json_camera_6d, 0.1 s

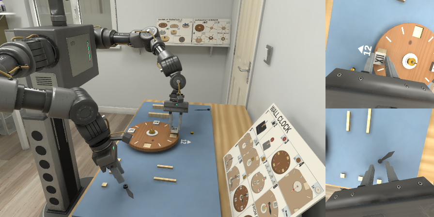R -142 222 733, 33 84 44, 19 40 -90, 32. L 56 88 1015, -6 100 7, -99 -6 12, 29. Camera 566, 0 -92 -40
{"right": {"position": [-0.142, 0.222, 0.733], "rotation": [0.925, -0.378, 0.025, 0.187, 0.397, -0.899], "gripper": 0.032}, "left": {"position": [0.056, 0.088, 1.015], "rotation": [-0.127, 0.060, -0.990, -0.990, -0.064, 0.123], "gripper": 0.029}}

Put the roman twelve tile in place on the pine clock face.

{"right": {"position": [-0.142, 0.222, 0.733], "rotation": [0.925, -0.378, 0.026, 0.187, 0.397, -0.899], "gripper": 0.032}, "left": {"position": [0.050, 0.091, 1.004], "rotation": [-0.153, 0.053, -0.987, -0.986, -0.068, 0.150], "gripper": 0.000}}
